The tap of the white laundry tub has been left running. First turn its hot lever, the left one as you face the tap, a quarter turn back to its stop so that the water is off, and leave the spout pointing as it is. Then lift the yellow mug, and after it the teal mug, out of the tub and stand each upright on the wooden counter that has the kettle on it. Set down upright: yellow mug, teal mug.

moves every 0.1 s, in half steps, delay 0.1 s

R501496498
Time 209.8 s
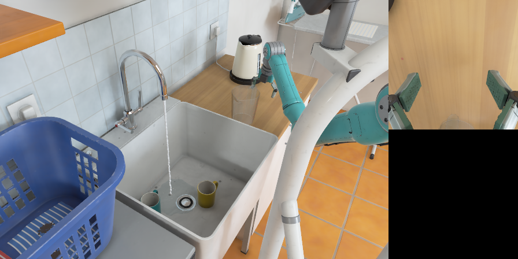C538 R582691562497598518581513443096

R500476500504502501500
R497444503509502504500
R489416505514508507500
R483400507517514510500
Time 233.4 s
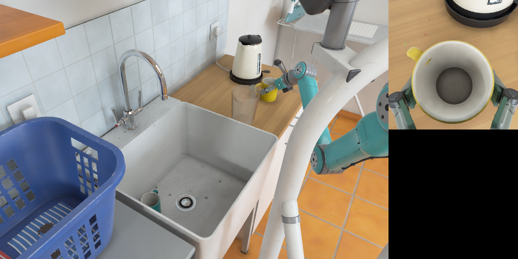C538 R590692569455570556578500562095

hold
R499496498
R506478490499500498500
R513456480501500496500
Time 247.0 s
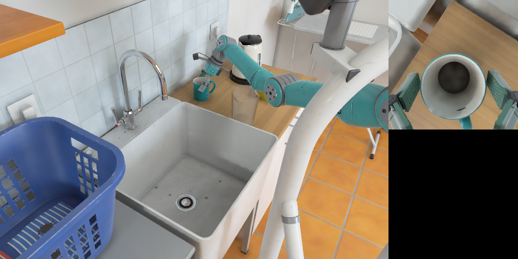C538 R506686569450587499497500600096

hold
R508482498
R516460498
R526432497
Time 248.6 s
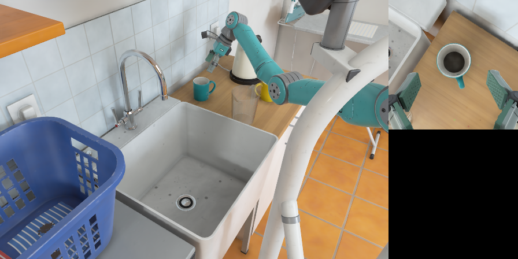C538 R515661569450587499497500600096

hold
hold
hold
hold
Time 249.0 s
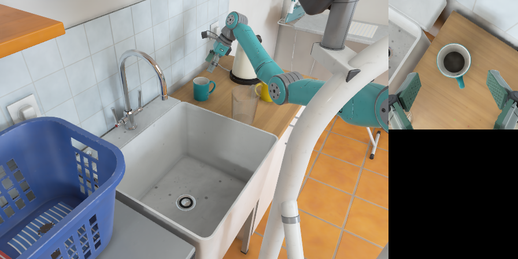C538 R515661569450587499497500600096

hold
hold
hold
hold
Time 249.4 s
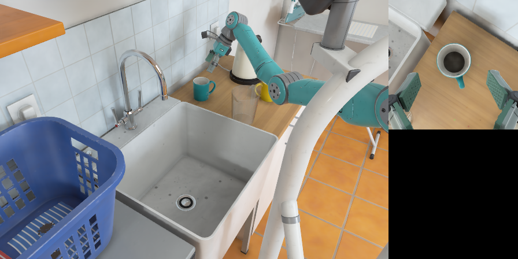C538 R515661569450587499497500600096

done
